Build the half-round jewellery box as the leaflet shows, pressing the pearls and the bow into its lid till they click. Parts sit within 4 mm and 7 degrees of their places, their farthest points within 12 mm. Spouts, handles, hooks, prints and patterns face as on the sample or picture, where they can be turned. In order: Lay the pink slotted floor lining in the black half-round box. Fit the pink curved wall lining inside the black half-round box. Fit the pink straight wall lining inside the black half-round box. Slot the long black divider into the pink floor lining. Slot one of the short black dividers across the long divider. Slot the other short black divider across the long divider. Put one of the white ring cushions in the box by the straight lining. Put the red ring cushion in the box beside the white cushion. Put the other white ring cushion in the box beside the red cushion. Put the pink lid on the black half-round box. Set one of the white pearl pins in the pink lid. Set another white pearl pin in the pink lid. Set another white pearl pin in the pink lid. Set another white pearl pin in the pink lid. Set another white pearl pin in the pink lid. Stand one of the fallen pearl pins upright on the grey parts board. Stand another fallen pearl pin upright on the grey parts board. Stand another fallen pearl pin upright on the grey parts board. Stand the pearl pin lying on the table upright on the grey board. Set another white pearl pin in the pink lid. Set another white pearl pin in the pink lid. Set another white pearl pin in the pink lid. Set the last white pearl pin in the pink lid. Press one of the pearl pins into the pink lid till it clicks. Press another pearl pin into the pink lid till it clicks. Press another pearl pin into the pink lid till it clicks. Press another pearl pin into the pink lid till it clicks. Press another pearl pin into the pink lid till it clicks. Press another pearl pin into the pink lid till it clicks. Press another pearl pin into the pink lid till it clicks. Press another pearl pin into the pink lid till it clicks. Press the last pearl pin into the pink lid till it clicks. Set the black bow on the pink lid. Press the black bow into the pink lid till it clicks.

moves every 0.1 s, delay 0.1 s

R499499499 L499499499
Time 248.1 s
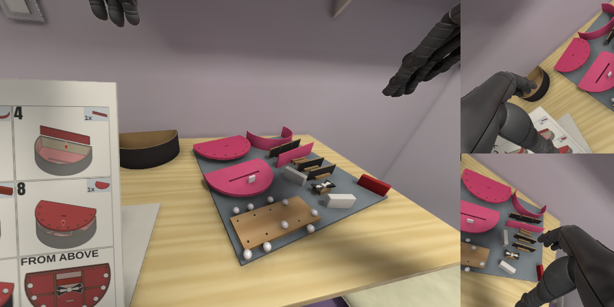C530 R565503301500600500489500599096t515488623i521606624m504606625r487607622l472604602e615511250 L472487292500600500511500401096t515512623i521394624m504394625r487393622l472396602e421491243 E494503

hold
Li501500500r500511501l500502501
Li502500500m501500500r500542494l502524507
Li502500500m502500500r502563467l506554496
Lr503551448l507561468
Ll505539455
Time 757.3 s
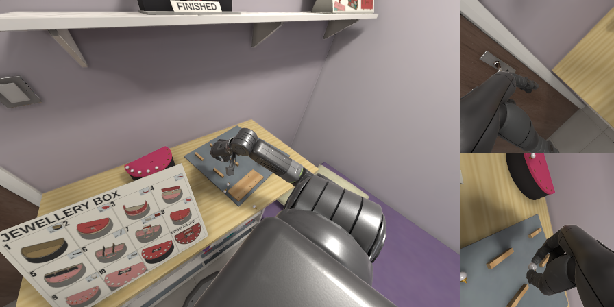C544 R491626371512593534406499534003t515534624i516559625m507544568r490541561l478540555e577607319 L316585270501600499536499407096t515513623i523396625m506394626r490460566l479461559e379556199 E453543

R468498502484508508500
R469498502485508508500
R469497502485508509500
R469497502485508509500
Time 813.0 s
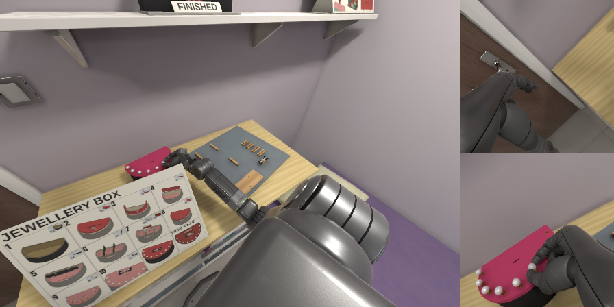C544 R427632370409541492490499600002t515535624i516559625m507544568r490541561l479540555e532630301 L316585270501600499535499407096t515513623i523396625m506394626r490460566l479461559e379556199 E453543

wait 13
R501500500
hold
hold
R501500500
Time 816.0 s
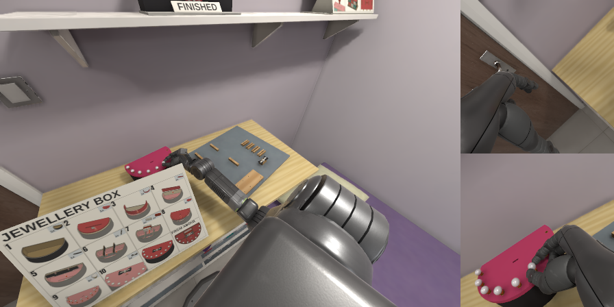C544 R427632370409541492490499600001t517535624i516559625m507544567r490542560l478540554e532630301 L316585270501600499535499407096t515513623i523396625m506394626r490460566l479461559e379556199 E453543

hold
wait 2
Ri501495499r500500499
Rt500506498i501494498m500500499
Rm500500498r500500498l500500499
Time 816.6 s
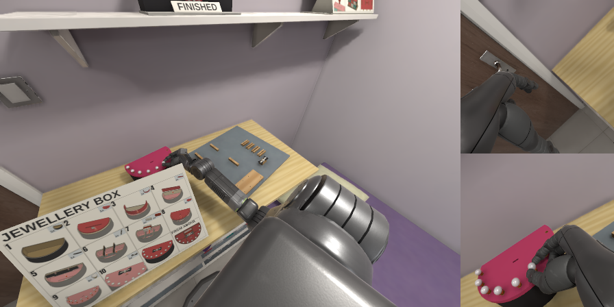C544 R427632370409541492490499600001t516536624i516559625m507544568r490542560l478540554e532630301 L316585270501600499535499407096t515513623i523396625m506394626r490460566l479461559e379556199 E453543

Rt499504499i500495499
Rt499503499i500497499
R501500500t499504499i501495499m500500501r500500501l501500500
hold
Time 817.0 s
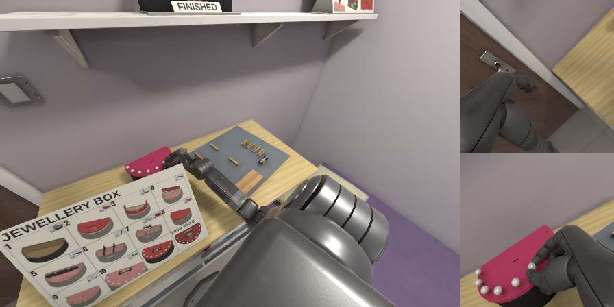C544 R427632370409541492490499600001t516535624i516559625m507544566r490542559l478540553e532630301 L316585270501600499536499407096t515513623i523396625m506394626r490460566l479461559e379556199 E453543

hold
hold
Rt499504499i500496499
Rt499503499i500497499l500500501
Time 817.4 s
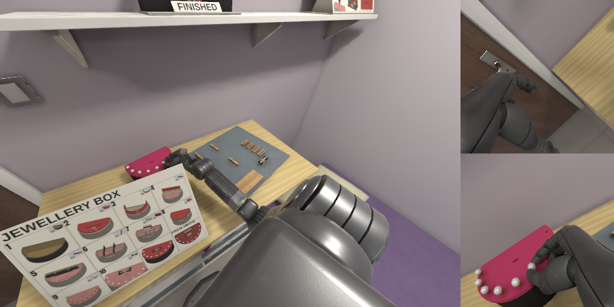C544 R427632371409541492490499600001t516535624i516559625m507544567r490542560l479540554e532630301 L316585270501600499536499407096t515513623i523396625m506394626r490460566l479461559e379556199 E453543

Ri500498499m500500501r500500501
Rt499502499m500500502l500500502
Rt499502500r500499502
R501500500t499505499i501494499
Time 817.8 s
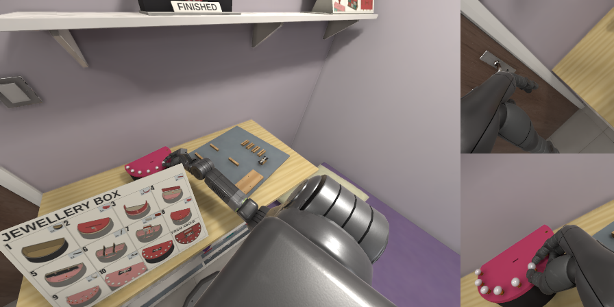C544 R427632370409541492490499600002t516535624i516560625m507544569r490541561l479540555e532630301 L316586270501600499536499407096t515513623i523396625m506394626r490460566l479461559e379556199 E453543

Rt499510497i501490497m500500498r499500499l500500499
Rt500508498i501493498m500500497r500500497l500500498
Rt500507498
Rt500505499i501495499m500500498r500501498l500501498
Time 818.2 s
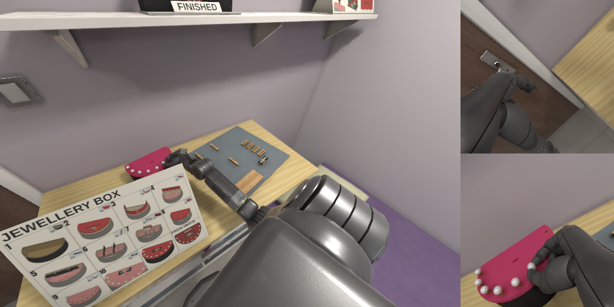C544 R427632371409541492490499600001t516536624i516559625m507544567r490541560l478540554e532630301 L316585270501600499535499407096t515513623i523396625m506394626r490460566l479461559e379556199 E453543

Rt499504499i500496499
Rt499503499i500497499m499500500r500501500l501500500
Rm500500502r500500501l501499501
Rt499503499i500498499m500500503r500499502l501499502
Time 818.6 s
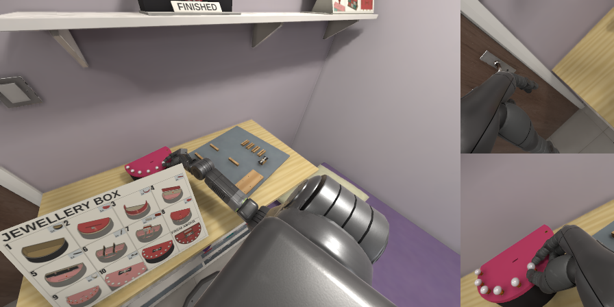C544 R427632371409541492490499600001t516535624i516559625m506544566r490542559l479541553e532630301 L316585270501600499535499407096t515513623i523396625m506394626r490460566l479461559e379556199 E453543

Rt499502499m500500503r500499503l500499502
Rm500500503l500499502
Ri500498500r500500502l500500502
Rt499504499i501496499
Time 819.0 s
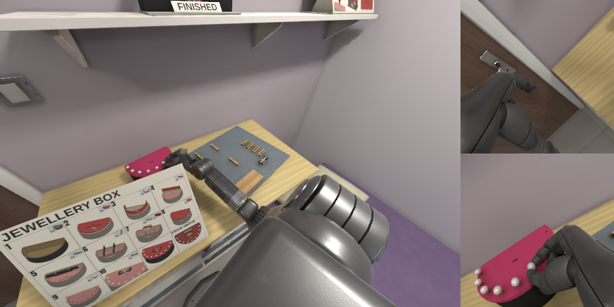C544 R427632371409541492490499600002t516535624i516559625m507544570r490541562l479539556e532630301 L316586270501600499535499407096t515513623i523396625m506394626r490460566l479461559e379556199 E453543

Rm500500499l500501500
Rr500500499
Rl500500499
R501498499
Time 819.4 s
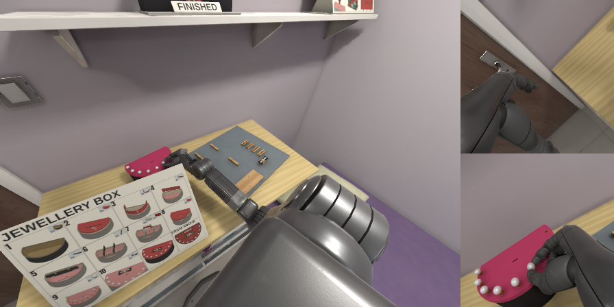C544 R427632370409541492490499600001t515535624i516559625m507544569r490541562l478540556e532630301 L316585270501600499535499407096t515513623i523396625m506394626r490460566l479461559e379556199 E453543

R501496500
R501495500i500497499
Rt501503499
Rt501503500i500498500
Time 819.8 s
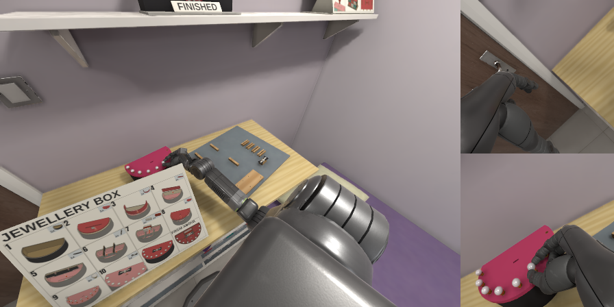C544 R427632370409541492490499600001t514535624i516559625m507544569r490541561l478540555e532630301 L316586270501600499535499407096t515513623i523396625m506394626r490460566l479461559e379556199 E453543

Rm500500501
Rr500500501l501500501
Rt500502499i500497499
hold
Ri500498499
